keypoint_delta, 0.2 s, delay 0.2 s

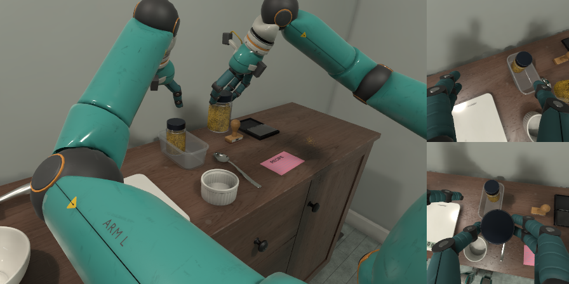R 39 221 682, -39 87 29, 61 1 79, 46, tips 0 -33 145, 12 30 146, -12 29 146. L -134 235 632, -19 82 54, 95 2 31, 126, tips 0 72 146, 12 -72 147, -12 -72 146. Camera 432, 3 46 89, 100 -7 0

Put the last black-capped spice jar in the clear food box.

R439504519507499510488498489t500515496i500487497m500488497 L471485435493499506497499497t500504499i500499500m500499500
